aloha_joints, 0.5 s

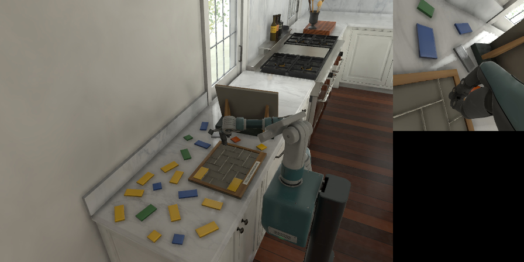R joints 74 75 -75 99 -131 83 -112, 535 -464 68, -10 -9 -99, 71 -70 -1, 0, tips 15 41 124, 23 50 125, 7 50 125, -10 41 61, -21 40 55. Torso joints 713. Base. Camera -98 814 1110, 45 -70 -55, -86 -51 -6
[1.292, 1.302, -1.316, 1.720, -2.289, 1.443, -1.961, 0.00, 0.015, 0.041, 0.124, 0.023, 0.050, 0.125, 0.007, 0.050, 0.125, -0.010, 0.041, 0.061, -0.021, 0.040, 0.055, 0.713, 0.000, 0.000, 0.000]

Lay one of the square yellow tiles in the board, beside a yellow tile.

[1.240, 1.512, -1.322, 2.078, -2.266, 1.303, -2.119, 0.00, 0.015, 0.045, 0.123, 0.023, 0.048, 0.125, 0.006, 0.048, 0.124, -0.010, 0.041, 0.061, -0.021, 0.039, 0.055, 0.713, 0.000, 0.000, 0.000]
